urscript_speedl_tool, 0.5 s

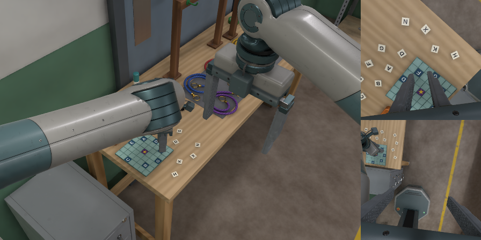R 142 502 450, 0 100 0, 79 0 -62, 128. L -13 937 752, -1 100 0, 16 0 -99, 32. Camera 989, 4 73 68, 100 -6 0

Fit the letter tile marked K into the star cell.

speedl(in_tool([0.000, 0.001, 0.000, 0.00, 0.00, 0.00]), a=5) # right
rq_move(0) # right
speedl(in_tool([0.102, 0.066, 0.036, 0.00, 0.01, 0.60]), a=5) # left
rq_move(191) # left
